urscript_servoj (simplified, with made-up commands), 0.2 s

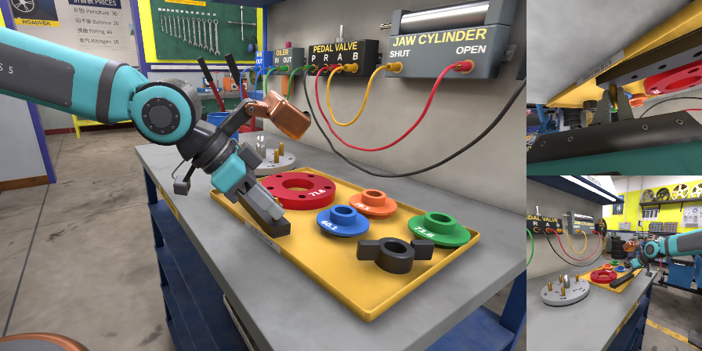R joints 16 -10 118 2 29 -3, 672 -172 47, 66 -17 -73, 25 97 0, 12. Camera 503 -564 262, 33 88 -34, 93 -36 0
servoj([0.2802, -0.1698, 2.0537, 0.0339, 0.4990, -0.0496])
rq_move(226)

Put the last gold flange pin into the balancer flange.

servoj([0.2766, -0.1793, 2.0164, 0.0268, 0.5454, -0.0400])
rq_move(255)
